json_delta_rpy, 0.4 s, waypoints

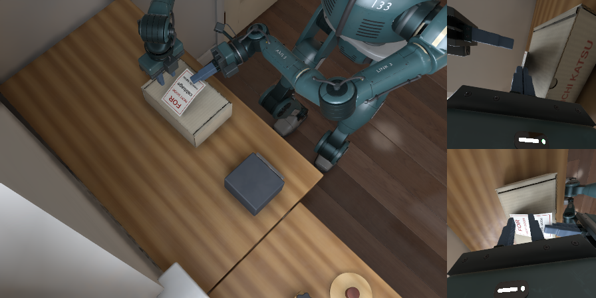R 548 -263 155, 0 1 -100, -100 3 0, 28. L 489 -213 124, 95 -26 -20, -20 1 -98, 0. Base. Camera 899 273 1239, -26 -24 -93, -68 73 0

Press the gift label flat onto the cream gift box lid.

{"right": {"position": {"x": 2.0, "y": 43.8, "z": -32.1}, "rotation": {"roll": -0.1, "pitch": 0.8, "yaw": 0.0}}, "left": {"position": {"x": -9.1, "y": 0.9, "z": -24.7}, "rotation": {"roll": 0.3, "pitch": -0.4, "yaw": -0.8}}, "base": {"forward": -0.6, "left": 0.5, "turn_left": 0.0}}
